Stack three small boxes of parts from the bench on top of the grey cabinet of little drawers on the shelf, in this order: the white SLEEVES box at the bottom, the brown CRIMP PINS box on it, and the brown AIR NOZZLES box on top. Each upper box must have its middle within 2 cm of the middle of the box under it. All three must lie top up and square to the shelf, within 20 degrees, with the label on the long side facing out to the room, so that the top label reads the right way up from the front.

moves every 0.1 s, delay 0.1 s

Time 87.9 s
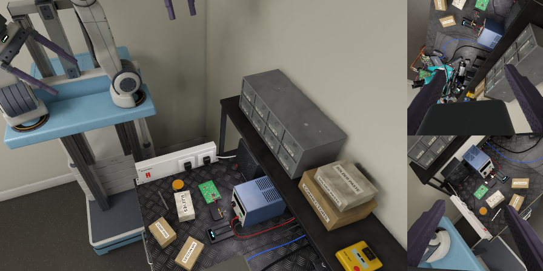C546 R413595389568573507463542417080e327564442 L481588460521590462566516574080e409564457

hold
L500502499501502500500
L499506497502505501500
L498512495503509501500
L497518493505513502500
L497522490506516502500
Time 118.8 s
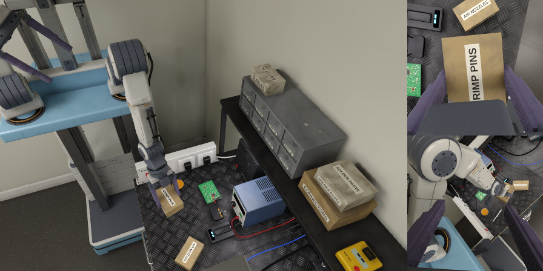C546 R413586389568573507463542417080e327555442 L467718379515597480417501444069e451582408

L525441522500504501500
L526442522499505501500
L527443524499505501500
L528443524499504500500
L529443524499504500500
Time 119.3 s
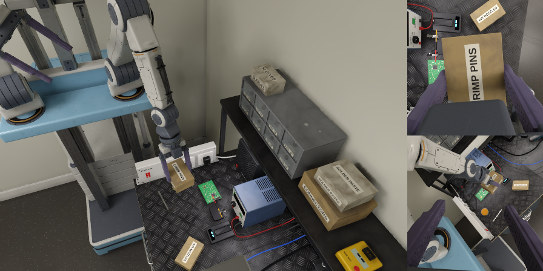C546 R413586389568573507463542417080e327555442 L479692389511597479414499450069e448564433

L529443524498504500500
L530443525498504500500
L530444525499504499500
L531444525499504499500
L531445526499504499500
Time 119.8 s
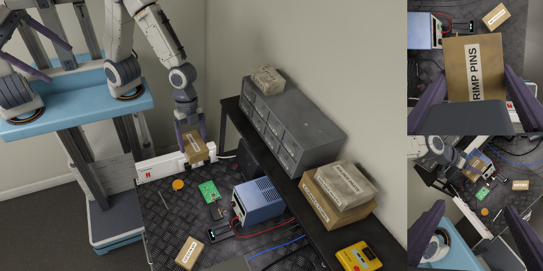C546 R413586389568573507463542417080e327555442 L492666400510596475411498455069e440557451

L532446527499504499500
L532447528499503499500
L533449529499503499500
L535450531
L537452533499502499500
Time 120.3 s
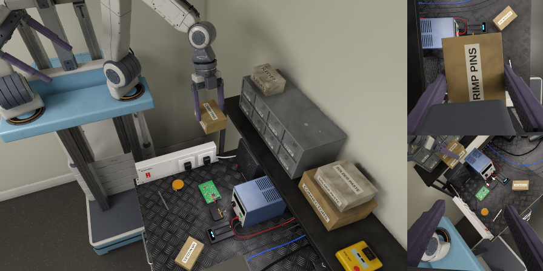C546 R413586389568573507463542417080e327555442 L506643413510596473408498460069e437556457

L538455534499502499500
L540460537
L542464539500501499500
L545471541500500498500
L547477543500500498500
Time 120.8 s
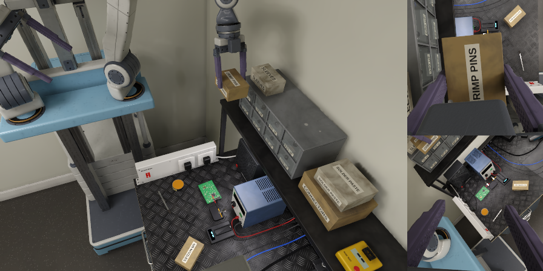C546 R413586389568573507463542417080e327555442 L524624429510595471407499463069e446558460

L550485544500500497500
L551492544500500497500
L550499540500500496500
L546506534
L537512525
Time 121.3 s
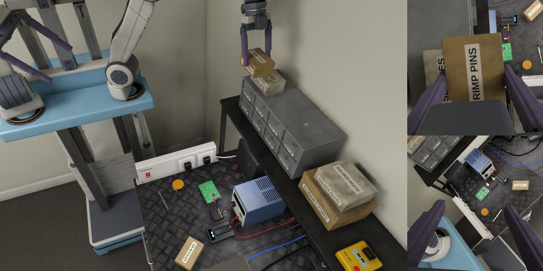C546 R413586389568573507463542417080e327555442 L545619448514595471407502463069e465566465

L527516516
L516516509500501500500
L509515504500501501500
L504512502500501502500
L502509501
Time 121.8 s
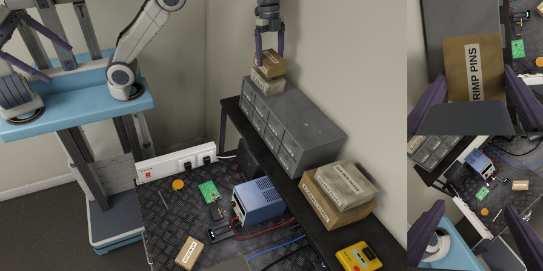C546 R413586389568573507463542417080e327555442 L555626454513595471407502464069e474572467

L500504500
hold
hold
hold
L500501500
L500503500
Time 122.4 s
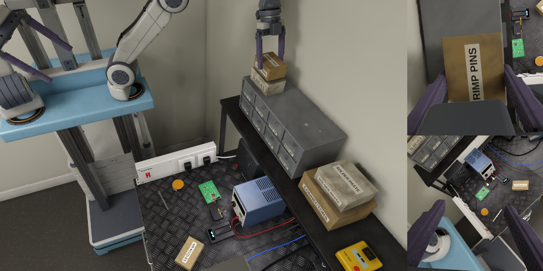C546 R413586389568573507463542417080e327555442 L555628454512595471407501464069e474573467

L500505500
L500506500
L500505500
L500503500
L500502500
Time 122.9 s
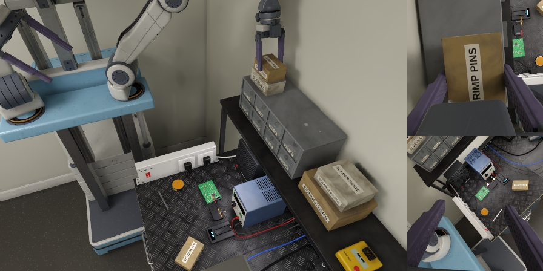C546 R413586389568573507463542417080e327555442 L555630454512595471407501464069e474573467

L500499500
hold
hold
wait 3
L499500500500500500511
hold
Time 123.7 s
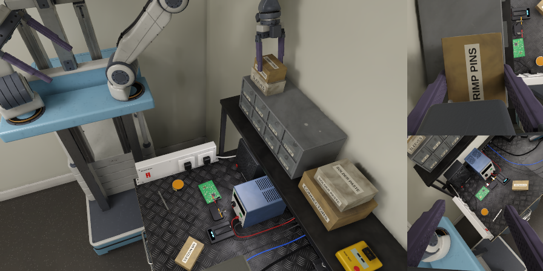C546 R413586389568573507463542417080e327555442 L555630454512595471407501464080e474573467

hold
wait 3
L500493500
L500485500
L500476500
L499472500
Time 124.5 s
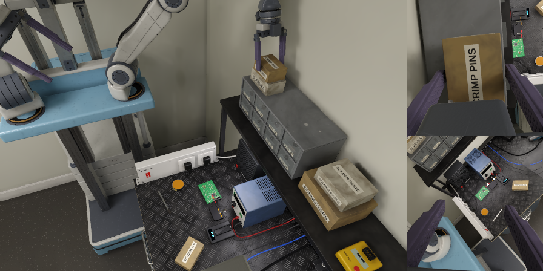C546 R413586389568573507463542417080e327555442 L555627454512595471407501464080e474573467

L495471497500500499500
L490473492500500498500
L480480482502503498500
L471488472504506500500
L465498462507511500500
